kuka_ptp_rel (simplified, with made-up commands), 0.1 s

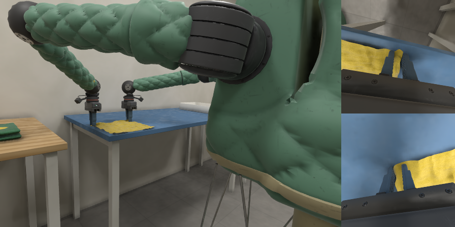R joints 91 26 -103 79 95 -79 -38, 907 -90 813, -3 0 -100, -100 1 3, 17. L joints 102 26 -121 79 -73 69 -44, 912 142 813, -4 0 -100, 100 -1 -4, 18. Torso joints 581. Base. Camera -145 581 1040, 70 -70 -14, -70 -71 4

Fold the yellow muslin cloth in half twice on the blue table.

R: PTP_REL {A1 0.06, A2 0.07, A3 0.03, A4 0.16, A5 0.00, A6 -0.05, A7 0.09}
R: GRIP(14.3)
L: PTP_REL {A1 0.08, A2 0.07, A3 0.00, A4 0.17, A5 -0.02, A6 0.02, A7 0.08}
L: GRIP(14.4)
